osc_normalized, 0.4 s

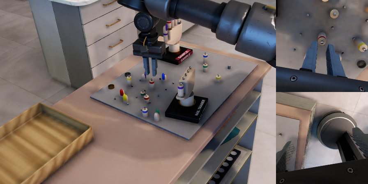R 400 -221 260, 0 0 -100, -68 -73 0, 110. L 580 317 86, -1 0 -100, 82 57 0, 18. Camera -331 851 708, 74 -38 -56, -51 -86 -8

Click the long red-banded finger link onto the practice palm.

[0.000, 0.000, 0.000, 0.000, 0.000, 0.000, -1.00, 0.006, 0.000, -0.030, 0.000, 0.000, 0.000, 0.68]
